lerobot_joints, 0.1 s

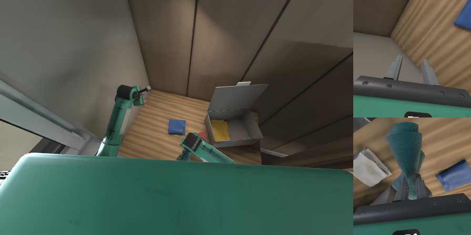R joints 8 20 -56 117 8 -102 -93, 349 -68 975, 16 -5 -99, 47 88 3, 15. L joints 15 15 -10 107 15 -83 -63, 635 251 1106, 57 -8 -82, -80 -24 -54, 42. Torso joints 926. Base. Head 3 58. Camera 123 4 1703, 53 3 -85, 5 -100 0
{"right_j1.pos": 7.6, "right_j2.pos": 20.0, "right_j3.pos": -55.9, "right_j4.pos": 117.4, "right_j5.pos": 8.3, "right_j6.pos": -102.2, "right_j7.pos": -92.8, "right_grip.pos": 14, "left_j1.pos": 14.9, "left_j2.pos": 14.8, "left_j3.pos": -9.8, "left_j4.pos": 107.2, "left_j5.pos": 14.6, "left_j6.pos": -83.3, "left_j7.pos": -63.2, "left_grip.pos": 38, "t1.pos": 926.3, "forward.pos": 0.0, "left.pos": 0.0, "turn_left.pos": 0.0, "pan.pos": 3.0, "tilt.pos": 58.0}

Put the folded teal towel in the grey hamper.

{"right_j1.pos": 6.0, "right_j2.pos": 20.4, "right_j3.pos": -52.9, "right_j4.pos": 121.1, "right_j5.pos": 5.9, "right_j6.pos": -101.0, "right_j7.pos": -87.4, "right_grip.pos": 7, "left_j1.pos": 14.9, "left_j2.pos": 14.8, "left_j3.pos": -9.8, "left_j4.pos": 107.2, "left_j5.pos": 14.6, "left_j6.pos": -83.3, "left_j7.pos": -63.2, "left_grip.pos": 38, "t1.pos": 926.5, "forward.pos": 0.0, "left.pos": 0.0, "turn_left.pos": 0.0, "pan.pos": 2.8, "tilt.pos": 57.9}
